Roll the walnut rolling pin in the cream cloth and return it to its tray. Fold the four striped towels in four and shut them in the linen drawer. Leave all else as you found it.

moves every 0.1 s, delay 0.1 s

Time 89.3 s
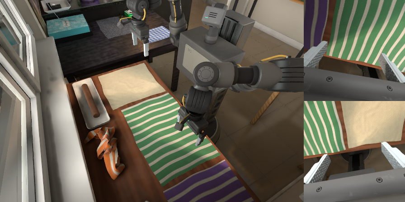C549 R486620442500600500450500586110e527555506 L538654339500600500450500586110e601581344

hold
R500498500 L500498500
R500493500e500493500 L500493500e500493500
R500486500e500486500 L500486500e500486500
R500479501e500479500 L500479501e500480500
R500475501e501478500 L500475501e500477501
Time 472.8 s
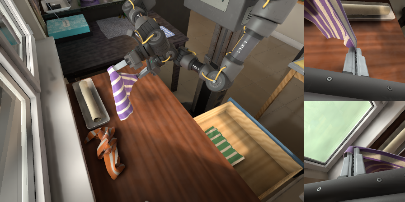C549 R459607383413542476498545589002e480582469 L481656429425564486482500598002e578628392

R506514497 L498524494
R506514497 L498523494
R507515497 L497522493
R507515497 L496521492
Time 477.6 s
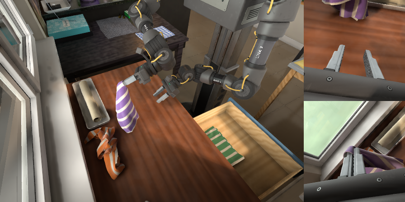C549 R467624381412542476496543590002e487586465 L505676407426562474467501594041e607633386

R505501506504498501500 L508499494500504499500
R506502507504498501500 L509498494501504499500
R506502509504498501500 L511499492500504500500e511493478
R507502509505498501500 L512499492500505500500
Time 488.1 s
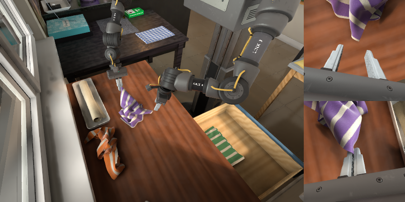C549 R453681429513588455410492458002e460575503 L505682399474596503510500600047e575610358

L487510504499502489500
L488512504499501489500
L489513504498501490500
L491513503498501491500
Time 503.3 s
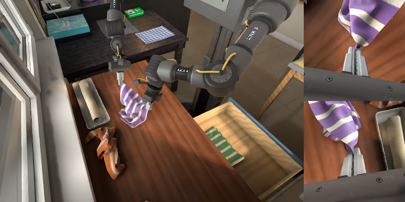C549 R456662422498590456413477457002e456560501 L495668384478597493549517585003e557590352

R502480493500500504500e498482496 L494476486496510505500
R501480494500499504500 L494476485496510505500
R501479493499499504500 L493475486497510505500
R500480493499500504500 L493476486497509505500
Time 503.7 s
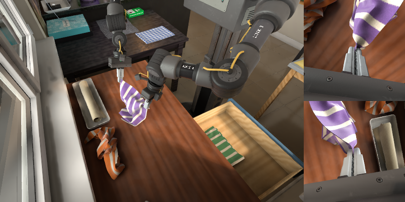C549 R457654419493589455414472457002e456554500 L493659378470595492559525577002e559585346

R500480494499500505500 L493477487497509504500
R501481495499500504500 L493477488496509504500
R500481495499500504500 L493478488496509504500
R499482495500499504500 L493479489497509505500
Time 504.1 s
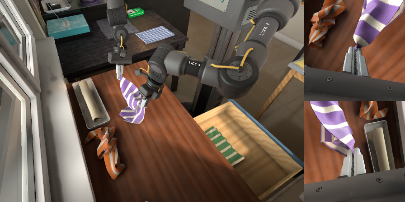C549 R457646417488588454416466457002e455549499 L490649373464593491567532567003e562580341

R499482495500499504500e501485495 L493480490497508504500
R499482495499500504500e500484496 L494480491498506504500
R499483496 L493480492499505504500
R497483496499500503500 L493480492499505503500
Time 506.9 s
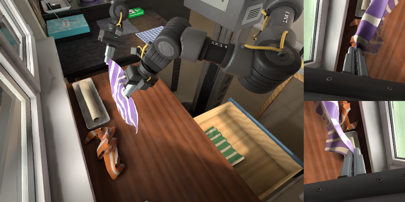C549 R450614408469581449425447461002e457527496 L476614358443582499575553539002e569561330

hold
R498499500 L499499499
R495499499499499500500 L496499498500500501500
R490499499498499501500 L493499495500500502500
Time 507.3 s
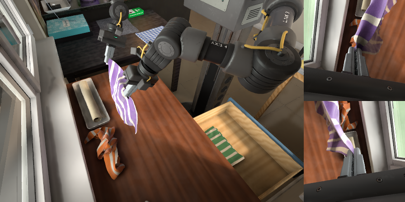C549 R449614408469581449425447461002e457527496 L476614358443582499575553539002e569561330

R487499498497498501500 L491499493500500502500
R486498498 L490499492501500502500
R487498498498498500500 L490498493
R489499498498498500500 L492499494500500502500
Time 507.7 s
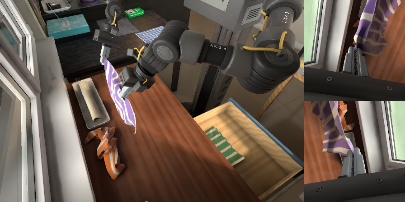C549 R444614407470579446426445461002e456528498 L472614355441580500574555539002e569561330

R493499499497498501500 L494499496500500502500
R498500501 L499501499
R503501503499500501500 L503501502500500501500
R507504504 L508503504499500501500
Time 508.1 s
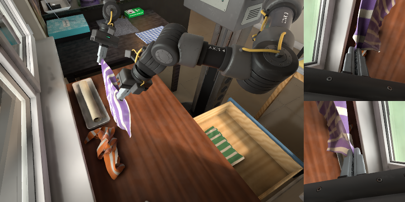C549 R442614407471577444427444461002e455530501 L470614354439579500573556539002e569562330

R510505506500501501500e500500499 L511505506499500501500
R514507507500500502500 L513508507499500501500
R515508508 L515509508499500501500
R516510510500500501500 L517510509
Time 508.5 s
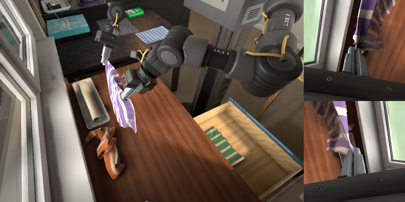C549 R446616409469577444428442461002e455530501 L474616356438578499572557538002e572564329

R517511511 L517510510
R517511510500500501500 L516511510499499501500
R516512510e499506499 L516512510
R515512509500501502500e500506496 L516512510499500501500
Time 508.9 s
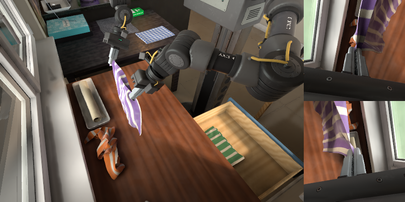C549 R453620413468576444429442461002e455533502 L481620360437578498571559538002e576567328

R516513509e500508497 L516513509499500501500
R517515509500501502500e500512496 L517515509
R516515509500501502500e501512497 L516515509498499501500
R516517510500501502500e500513494 L516517510
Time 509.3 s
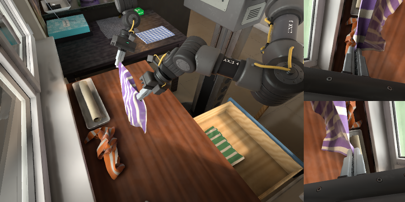C549 R459626417466575444430440462002e455536501 L488626364436577496570560538002e581571327

R517519511500500502500 L517519510498499501500
R518520510500501502500 L518520510498499501500
R518520510500501502500 L518520510e513512502
R518521510500501502500e501526499 L518521511498499501500
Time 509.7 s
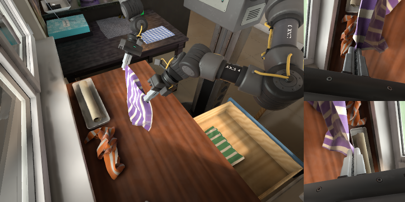C549 R466634421463575445431438463002e455542499 L494634368435576493569562537002e585577328

R518521511500500502500e501531505 L518521511
R517521511500501502500e501531504 L518521511498500501500
R517520511500501503500e504526498 L517520510498500502500
R518521510e505523496 L517521510
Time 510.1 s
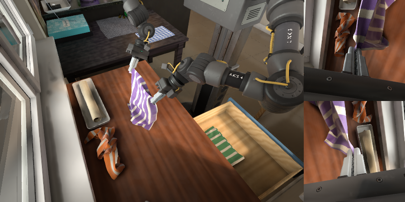C549 R472641425461574445432437463002e455553500 L501641372435575491568563536002e591583329

R518521509500501502500e504522496 L518521510499499501500
R517521510500501502500 L517520510499499501500
R517522510500501502500e506526501 L517522511498499501500
R517522511500501502500e506526502 L517522511498499502500
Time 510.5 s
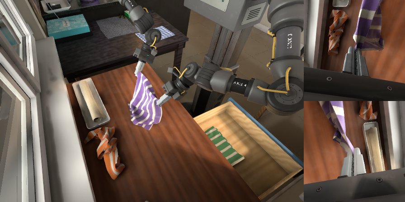C549 R480650429458573446433435464002e458562498 L508651376434574489567565536002e599590332

R518523511500501502500e508520493 L518523511498499502500
R518522510499500502500e510511482 L518523510498499502500
R518522509500500502500e511506474 L517522509
R517522510500501502500 L517522509498499501500
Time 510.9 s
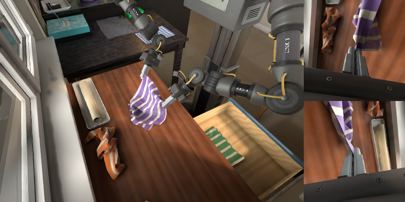C549 R487660433455571446435433465002e461570496 L516660381433573486565567535002e607599336

R517521509500501502500e517507467 L516520509498499502500
R516521510501501502500e522507461 L515519509
R514518509501501502500e527508456 L514517507498499502500
R513515507500501502500e526515468 L514517507
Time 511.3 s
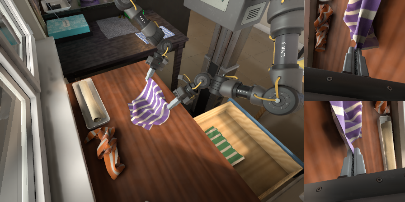C549 R494668437453570446436431466002e468572481 L522668384432571484564569534002e612606342

R514517508500501502500e520527491 L515518508498499501500
R514519510500502502500e512532505 L514517509498499501500
R514520512500501502500 L515518511498499501500
R515518511500501502500 L514517510
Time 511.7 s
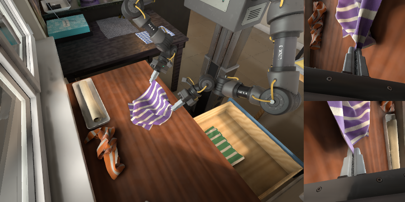C549 R499674440451569447437430466002e476580473 L527674387431570482563570533002e615612348

R516517509 L515518509499499501500
R516516507500501502500 L515517507499499501500
R514515507 L515516508498499501500
R512514508500501502500 L513514507498499501500
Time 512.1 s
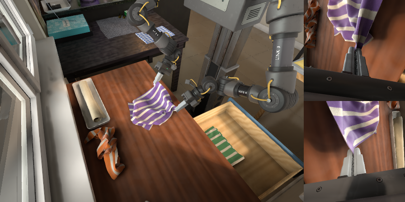C549 R506682444448568448439428467002e481590475 L534682391430569480561572533002e618616354

R511513508 L511513508499499501500
R510512507500500502500 L510511507499499501500
R510511505 L510511506499499501500
R509510505500501501500 L510511505498499500500e501506509
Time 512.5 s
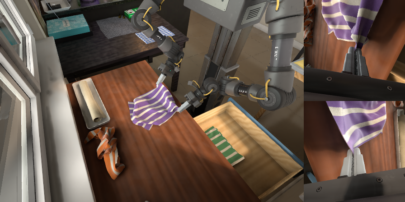C549 R510687447447567448440427467002e486597476 L538687394430568478560573532002e621620359

R509510505501502501500 L509510505498499500500
R508510505 L507509505
R507509505500501501500 L507508505499499500500
R506506504500501501500 L506507503499499500500
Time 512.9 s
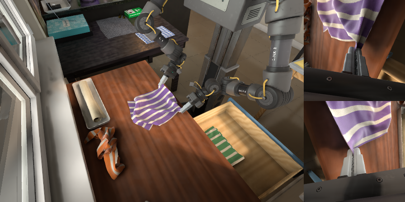C549 R513691448445567450441426467002e490602478 L542691395430567476560574531002e622622363

R504504502 L504505502
L502503501500499500500
R501501500500500501500
hold
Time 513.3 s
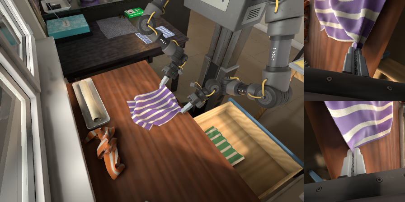C549 R515693449444566450441426468002e492605479 L543693396430567475559574532002e623623365

R500500501
hold
R500500500500500500510 L500499500500500500506
R500500500500500500507
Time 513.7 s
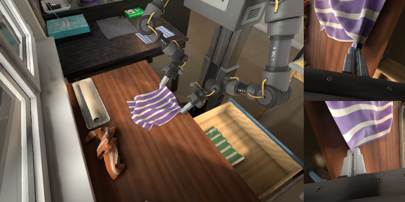C549 R515693450444566450441426468002e492605480 L543693396430567474559574532002e623624365

hold
R500499500
R500499500500500500497
hold
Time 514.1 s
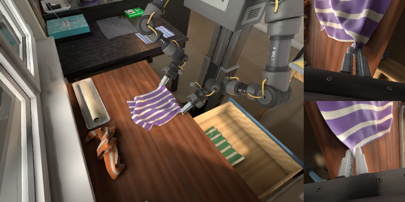C549 R515693449444566450441426468002e492605480 L543693396430567474559574532007e623624365

R500500500500500500506
hold
hold
hold
hold
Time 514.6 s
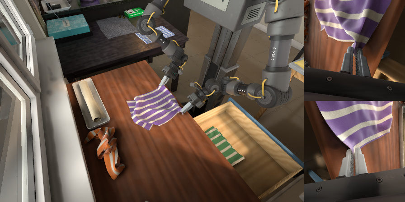C549 R515693449444566450441426468006e492605480 L543693396430567474559574532007e623623365

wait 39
R500500500500500500508 L500500500500500500507
R500499500 L500499500
R500498500 L501498500
R501497501 L502497500
R503496503 L504496502
R506494505 L506494503
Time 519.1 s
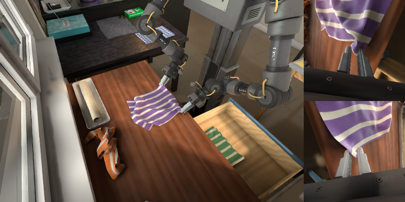C549 R515692450444566450441426468014e492605480 L544692396430567474559574532014e623623365

R507492506 L508492504
R507491506 L508491503
R507491506 L508490503
R505491505 L507490502
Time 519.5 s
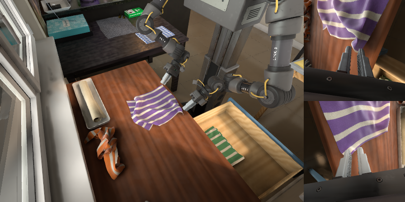C549 R518689452444566450441426468014e491607484 L547689398430567475559574532014e625623365

R503491504500500500503 L505490501500500500503
R499490502501500498500e491499511 L501490499501500499500
R494490499502500495506e486493510 L498490496502500497506
R488489496503500493500 L495489494502500495500
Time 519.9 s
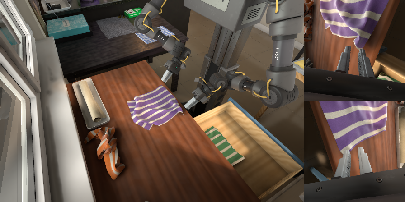C549 R518685453445568451440427467020e488608489 L548685398431568475560573532020e627623365

R483488494503500493504 L492488492503500493503
R480488493504500492500 L490488491504500493500
R478488491504500491503 L488488488504500492503
R477490490505500491500 L487490489505500492500
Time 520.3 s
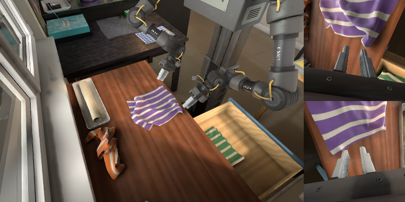C549 R512680451453575455432436464027e480601492 L545680395437575478566566536026e625619359

R478491489505500491503 L486491489505500492504
R480493490505500491500e480468498 L487493490504500493500
R482495491504500492500e482473504 L488495491504500493500
R485498493504500493500e486482510 L488497494504500493500
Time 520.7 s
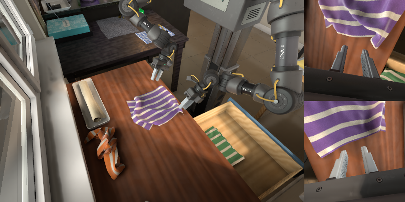C549 R503677447462584460425447460030e471588490 L540677390445582483573557539030e619612349

R487499493503500494500e489489512 L489499494503500493500
R489500493503500494500e491494513 L490501494503500493500
R488501492503500494500e492497515 L489502492504500492500
R487501491503500493500e494497514 L488503491504500492500
